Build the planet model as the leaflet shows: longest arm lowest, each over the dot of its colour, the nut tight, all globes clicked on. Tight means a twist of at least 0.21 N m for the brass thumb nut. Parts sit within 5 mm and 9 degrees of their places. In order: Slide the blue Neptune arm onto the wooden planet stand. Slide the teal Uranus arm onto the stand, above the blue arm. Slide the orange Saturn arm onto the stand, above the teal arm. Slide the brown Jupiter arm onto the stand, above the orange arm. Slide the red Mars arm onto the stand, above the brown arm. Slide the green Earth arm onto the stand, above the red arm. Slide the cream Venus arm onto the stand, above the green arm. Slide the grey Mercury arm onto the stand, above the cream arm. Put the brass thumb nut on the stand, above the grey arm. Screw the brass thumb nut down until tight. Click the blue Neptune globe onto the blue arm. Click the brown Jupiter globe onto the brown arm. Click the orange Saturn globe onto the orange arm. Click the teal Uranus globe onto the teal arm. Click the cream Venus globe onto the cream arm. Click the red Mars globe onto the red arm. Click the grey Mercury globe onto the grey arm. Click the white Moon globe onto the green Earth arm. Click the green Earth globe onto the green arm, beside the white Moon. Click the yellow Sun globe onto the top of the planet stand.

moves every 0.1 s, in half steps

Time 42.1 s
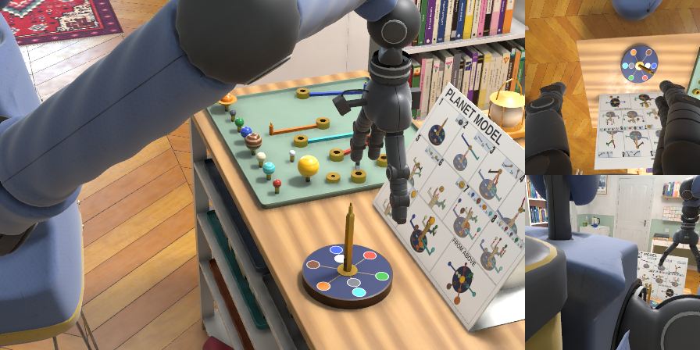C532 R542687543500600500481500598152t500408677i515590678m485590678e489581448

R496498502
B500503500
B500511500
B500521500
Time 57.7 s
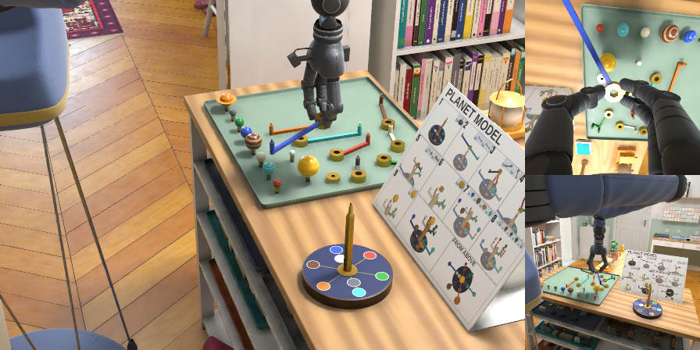C532 R527723664497600502468497595021t500478675i515520677m485524677e517600559

R500484427499558503500e476470434
R500482427498560501500e474470433
R502482428500560500500e470492421
R502484423501560502500m500479492e467508414
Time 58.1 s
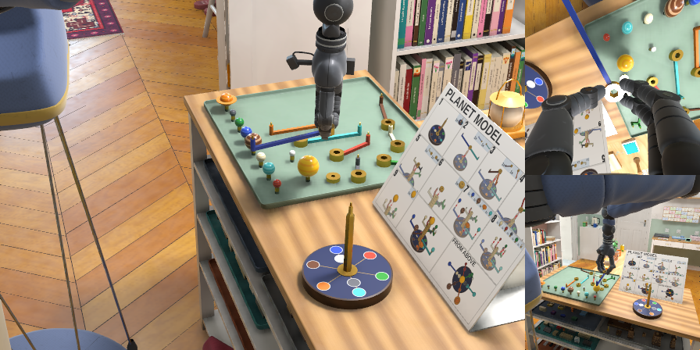C532 R528720646498600504518497598021t500478675i515520677m485524677e512595543

R502482423501560502500e465506419
R502482426501558502500e463506425
R502482428500558500500e462508427
R501484428498558501500e461510425
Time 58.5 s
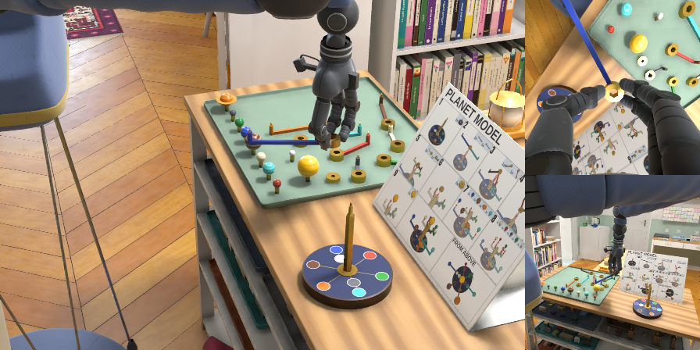C532 R530717629499600505559496581021t500478675i515520677m485524677e504596526

R500484427500560500500e458508432
R502484426500560500500e454508429
R502482426500560500500e453508432
R501480428500558500500e453506436
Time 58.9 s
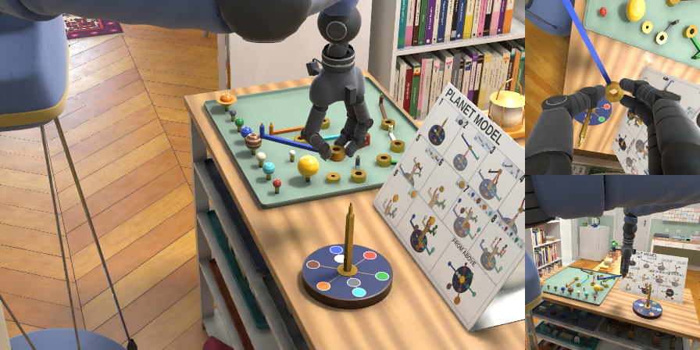C532 R531714612502600506588496547021t500478675i515520677m485524677e494598511

R500484427500558500500e451510437
R502484426500558500500e450510440
R502482421500560500500e446508440
R502482417500558500500e443492443
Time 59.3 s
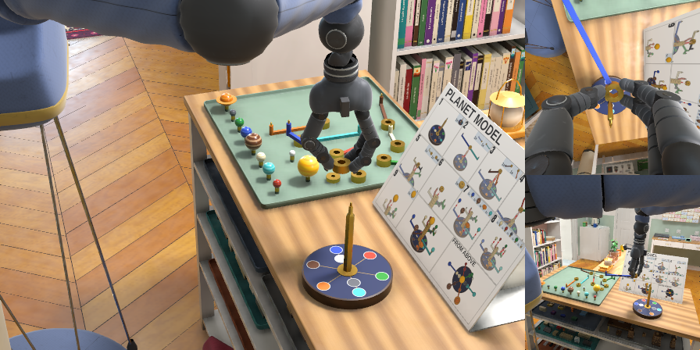C532 R532711595504600505600496504021t500478675i515520677m485524677e483599497

R501480411500548500500e441484447
R503476411499536498500e438488446
R501482428499522498500e450504458
R500488451498510501500e469508473
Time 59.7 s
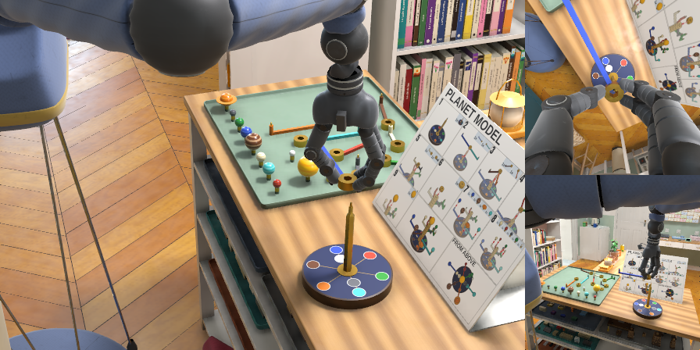C532 R533707577506600504597495475021t500478675i515520677m485524677e471597486

R500492478e484502486
hold
hold
Rt500521492
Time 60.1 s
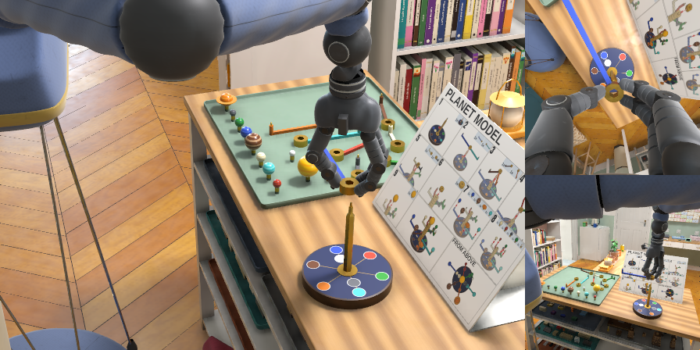C532 R533707574505600504597496474021t500478675i515520677m485524677e469597485

hold
hold
hold
R497496504
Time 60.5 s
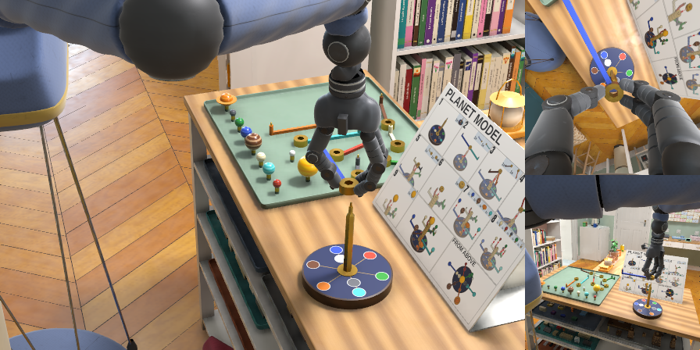C532 R533707573505600504597496474021t500478675i515520677m485523677e469597485

hold
R497496504502500499500
hold
hold
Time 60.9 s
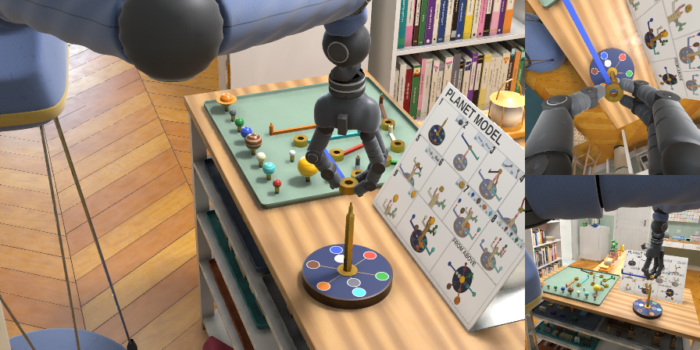C532 R533707574505600504597496474021t500478675i515520677m485523677e469597484

R500510500
R504528500501500502500
R506546499504502503500
R504554498504502503500
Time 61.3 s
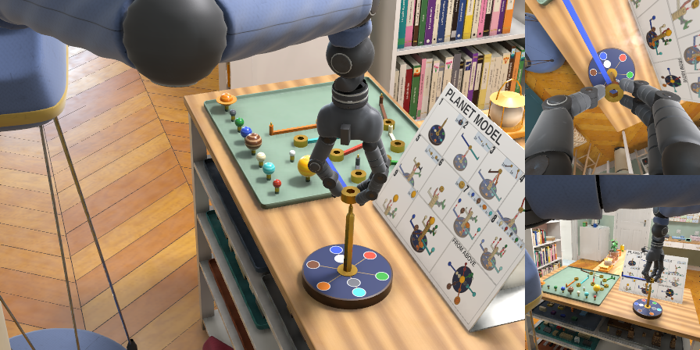C532 R534713574504600505596497474021t500478675i515520677m485523677e470600485

R499546498
R496534500502500499500e499514498
R495538503e503514501
R496548502e505522502
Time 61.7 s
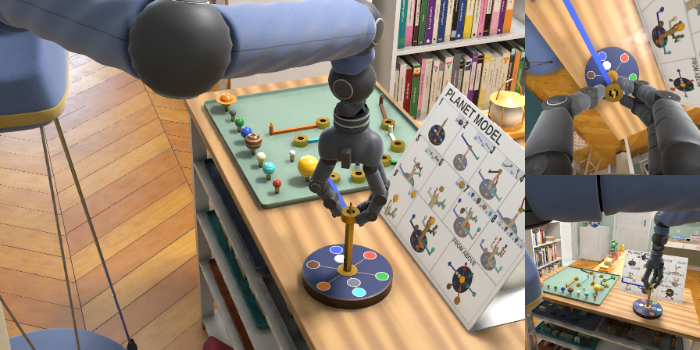C532 R534723573503600506596498473021t500478675i515520677m485523677e471603485

R498560501e509528505
R498568501e513532509
R496560502e510528506
R496550502e506524504
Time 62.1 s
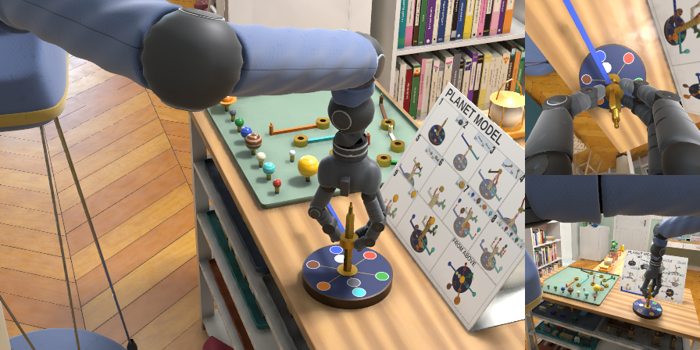C532 R535737573503600506596499473021t500478675i515520677m485523677e474608487

R496534500
R498518501
R498506501
hold
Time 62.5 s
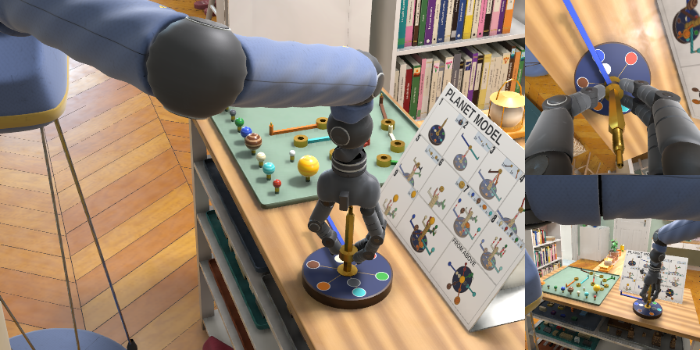C532 R535743573503600506596498473021t500478675i515520677m485523677e475611488

R496496502
hold
Rt500519492i500487495m500482493
Rt500514495i500491497m500486496
R498496501498500501500t500511497i500494498m500488497
R499496503490500503500t500508497i500495498m500490497
